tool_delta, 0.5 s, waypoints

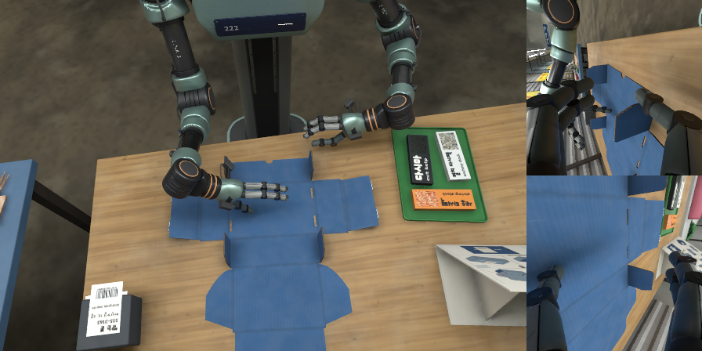R -41 849 340, 77 64 0, 64 -77 2, 126, tips 0 -72 146, 12 74 147, -12 74 147. L 96 838 530, -92 40 -4, 40 92 1, 50, tips 0 34 145, 12 -33 146, -12 -32 146. Base. Camera 922, -5 90 44, 100 5 0

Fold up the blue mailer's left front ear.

R502485511496501501500t500471483i500500500m500500500 L493505524500500500501t500501500i500500500m500500500 B500500500
